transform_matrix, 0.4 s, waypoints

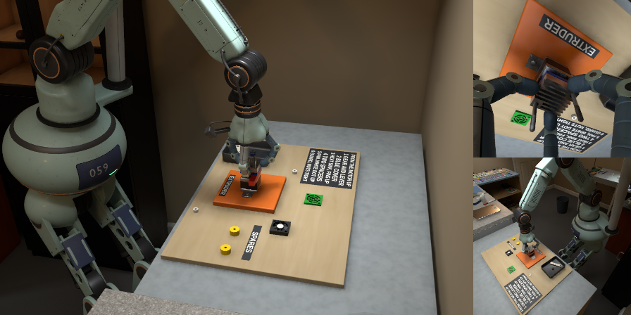R 459 137 86, -1 6 -100, -39 92 6, 40, tips 0 -25 133, 27 13 133, -27 13 133. Base. Camera 1110 -698 717, -56 67 -49, 78 63 -3
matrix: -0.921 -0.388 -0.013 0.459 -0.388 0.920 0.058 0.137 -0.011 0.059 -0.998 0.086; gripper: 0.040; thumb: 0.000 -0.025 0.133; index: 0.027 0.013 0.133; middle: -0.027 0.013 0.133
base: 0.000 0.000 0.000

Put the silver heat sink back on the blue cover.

matrix: -0.922 -0.388 -0.012 0.458 -0.388 0.920 0.059 0.138 -0.012 0.059 -0.998 0.084; gripper: 0.026; thumb: 0.000 -0.025 0.134; index: 0.011 0.012 0.127; middle: -0.011 0.011 0.127
